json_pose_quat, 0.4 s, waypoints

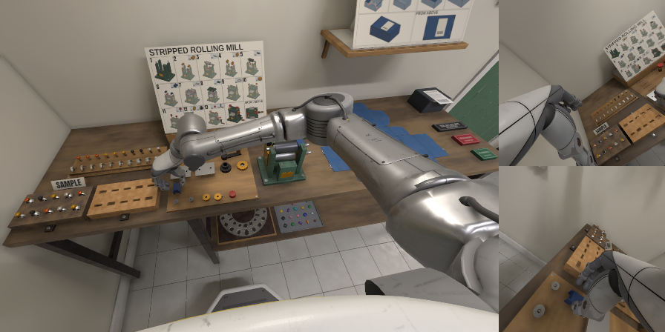R 525 187 48, 0 0 -100, -2 100 0, 30, tips 15 28 134, 25 74 136, 7 74 135, -11 43 71. L 435 517 445, 0 0 -100, -100 0 0, 104, tips 9 10 133, 25 -112 135, 6 -113 135, -11 -113 131. Base. Head -9 51. Camera 129 -9 602, 61 -10 -78, -16 -99 0
{"right": {"position": [0.525, 0.187, 0.048], "rotation": [0.000, -0.009, 1.000, -0.001], "gripper": 0.030, "thumb": [0.015, 0.028, 0.134], "index": [0.025, 0.074, 0.136], "middle": [0.007, 0.074, 0.135], "ring": [-0.011, 0.043, 0.071]}, "left": {"position": [0.435, 0.517, 0.445], "rotation": [0.001, 0.707, -0.707, 0.000], "gripper": 0.104, "thumb": [0.009, 0.010, 0.133], "index": [0.025, -0.112, 0.135], "middle": [0.006, -0.113, 0.135], "ring": [-0.011, -0.113, 0.131]}, "base": [0.000, 0.000, 0.000], "head": [-0.158, 0.897]}

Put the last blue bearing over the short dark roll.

{"right": {"position": [0.525, 0.187, 0.028], "gripper": 0.025, "thumb": [0.015, 0.031, 0.134], "index": [0.025, 0.071, 0.135], "middle": [0.007, 0.072, 0.135], "ring": [-0.011, 0.044, 0.071]}}
